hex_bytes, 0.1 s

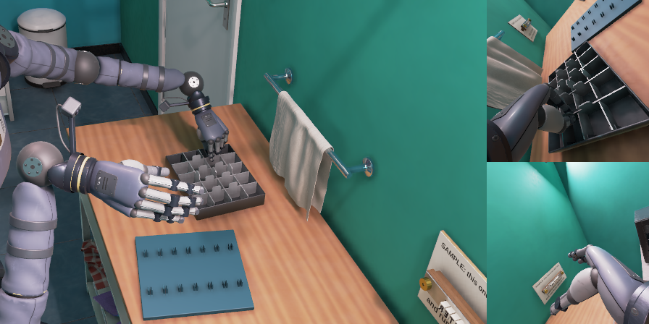R -48 691 858, 85 33 42, 51 -29 -81, 96, tips 15 -12 123, 21 106 124, 4 106 125, -13 107 122, -28 104 102. L 3 1181 1598, 14 99 3, -53 6 84, 0, tips 15 -38 124, 17 -51 125, 7 -45 63, -10 -43 56, -22 -42 51. Base. Camera 1227, 5 60 80, 100 -8 0

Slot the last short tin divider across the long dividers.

8008008008008008000008008008008008008008008008008008008008008008007FC7FD7FF800800800FFF7FE8158017F97EB807800800800800800800800800800800800800
